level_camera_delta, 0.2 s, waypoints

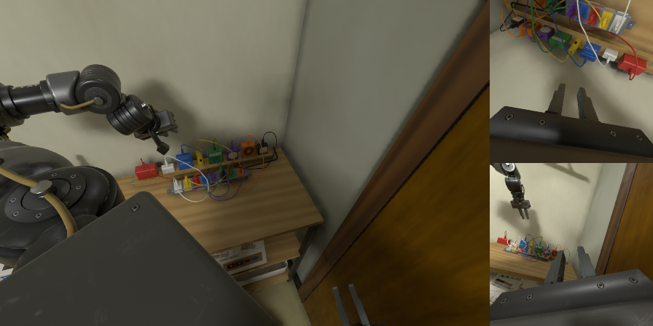R 228 562 131, -24 -38 90, 88 -48 3, 25. L -246 442 569, 10 74 66, -94 29 -18, 24. Base. Head 43 46. Camera 729, 0 72 69, 100 0 0

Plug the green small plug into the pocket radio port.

R500500500 L498498498499501500500 B500500500
